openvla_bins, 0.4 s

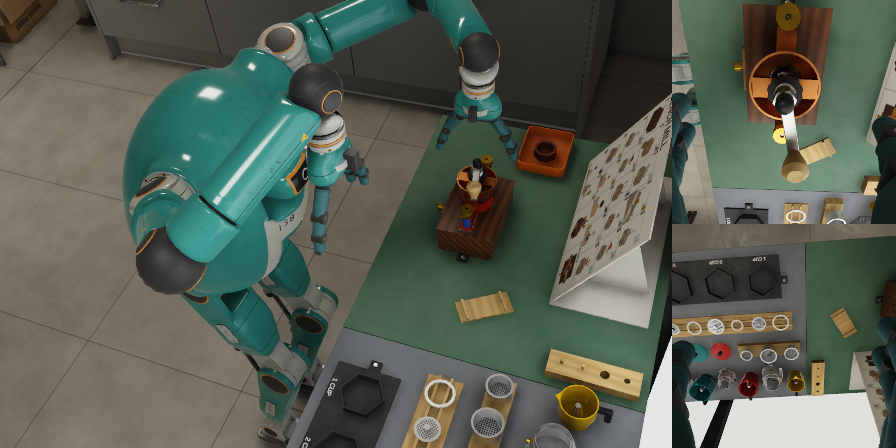R 5 -23 1191, 13 65 75, 40 -73 56, 126, tips 0 -75 146, 12 74 147, -12 74 147. L 285 -156 1565, 12 65 75, 91 22 -34, 126, tips 0 75 146, 12 -74 147, -12 -74 146. Base. Camera 1352, -12 -65 -75

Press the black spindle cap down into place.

128 128 128 128 128 128 255 128 128 128 128 128 128 128 128 128 96 82 132 128 128 128 255 128 128 128 128 128 128 128 128 128 128 128 128
